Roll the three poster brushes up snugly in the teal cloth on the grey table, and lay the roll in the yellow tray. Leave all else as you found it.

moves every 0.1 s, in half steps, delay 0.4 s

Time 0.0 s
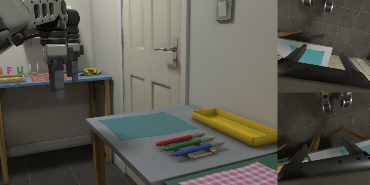C511 R448536440500600500461500592110e437493370 L439538524500600500461500592110e378493561

hold
B503500500
B513500500
B525500500
B537500500
B547500500
B556500500
B561500500
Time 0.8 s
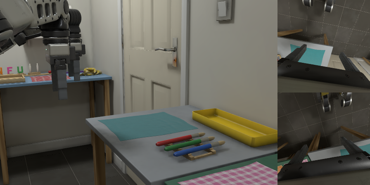C511 R451536441500600500461500592110e439493370 L442537525500600500461500592110e380493562

B563500500
B563500501
B560500501
B555500500
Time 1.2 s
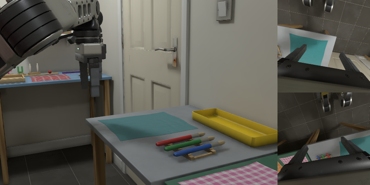C511 R471536450500600500461500592110e457493378 L462538534500600500461500592110e398493569

B548500500
B539500500
B527500500
B515500500
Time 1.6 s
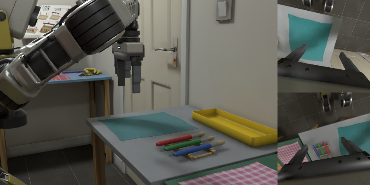C511 R497536460500600500461500592110e483493389 L487538544500600500461500592110e423493580

hold
hold
hold
hold
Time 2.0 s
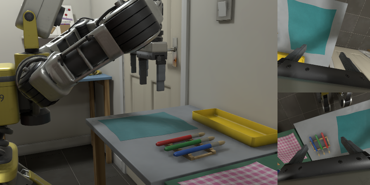C511 R511536466500600500461500592110e499493396 L501538550500600500461500592110e439493587

hold
hold
R511512504500498500460 L487504506500516500500
R520524506500496500460 L475508512500532500500
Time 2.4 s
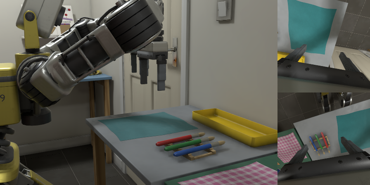C511 R511536466500600500461500592110e500493396 L501538550500600500461500592110e440493587

R524530509500496500460 L469510514500536500500
R524530509 L468508512500536500500
R524530509500496500500 L468508512500538500500
R523530507500496500460 L471510513500538500500
R523528507500496500460 L471510513500538500500
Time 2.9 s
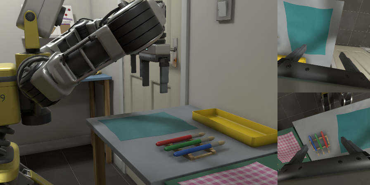C511 R513538467500600500460500592110e501494397 L499539552500600500472500596110e438494589

R524528509 L468508512501536502500e473508517
R524528509500496500500 L468508512501536502500e472506515
R524530509 L469508514500538500500
R524530509500496500500 L469510514500538500500
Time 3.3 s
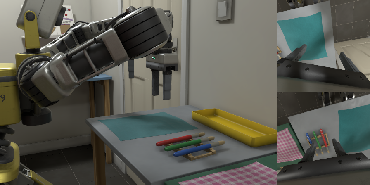C511 R518545469500600500457500590053e504497399 L492540555501600500500500600110e433498594

R523530507499496498500e507504510 L469510514500536500500
R523528507501496497500 L471510513500536500500
R523528507502496499500 L470508512500536500500
R524528509500496500500 L470508512501536502500
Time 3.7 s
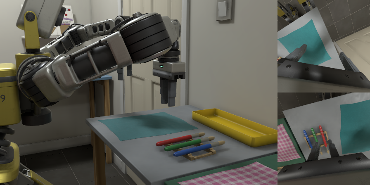C511 R524551471499600500455500589030e506499401 L485542557500600500529500596110e427500598

R521528508 L471508513501536502500
R516530506500498500500 L469510514500536500500
R511532504 L469510514500538500500
R506530504 L469508514500538500500
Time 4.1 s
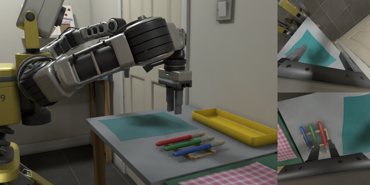C511 R529558472500600500453500588030e508501403 L478544560501600500554500584110e421503602

R505530502 L468508512500536500500
R502530499 L470508512501536502500e468510508
R500528500 L473508513501534502500e469506505
R500516500 L482506508500522500500
